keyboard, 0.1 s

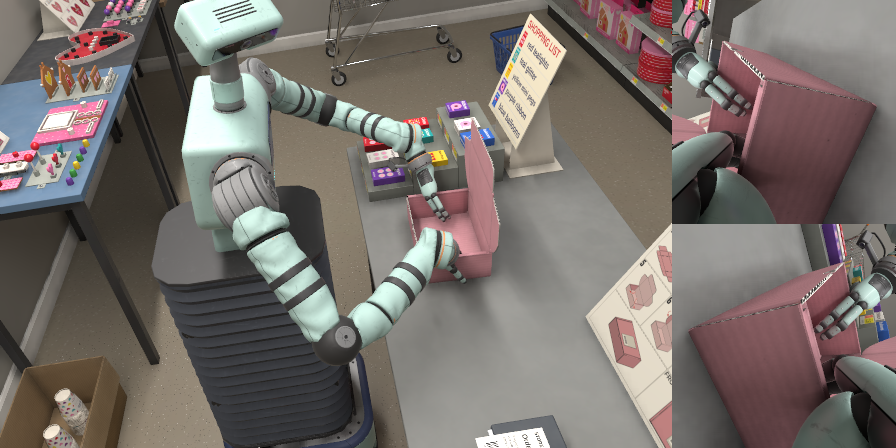R 162 1003 1024, 46 89 1, -4 0 100, 54, tips 12 6 105, 18 72 106, 3 72 106. L 152 1003 1259, 47 88 2, -3 0 100, 72, tips 12 3 104, 18 -82 106, 3 -82 106. Base. Camera 1832, -8 63 77, 99 12 0

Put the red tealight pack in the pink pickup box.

R> d1 r6 L> r8
